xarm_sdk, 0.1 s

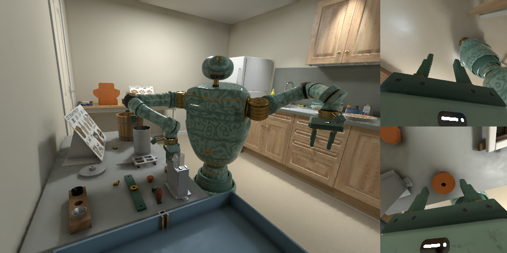R 394 -104 796, 0 0 -100, -60 -80 0, 76. L 166 525 984, 0 1 -100, 9 -100 -1, 50. Base. Camera 1072 386 1232, -84 -47 -26, -50 86 5
right.set_servo_cartesian([393.7, -103.7, 796.3, 179.9, 0.3, -36.6])
right.set_gripper_position(587)
left.set_servo_cartesian([166.3, 525.1, 983.5, -179.5, 0.1, 5.2])
left.set_gripper_position(387)
base.move(0.0, 0.0, 0.0)

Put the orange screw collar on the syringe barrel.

right.set_servo_cartesian([395.0, -104.6, 776.9, 180.0, 0.2, -36.6])
left.set_servo_cartesian([166.4, 525.0, 983.6, -179.5, 0.1, 5.2])
base.move(-0.1, 0.1, 0.0)
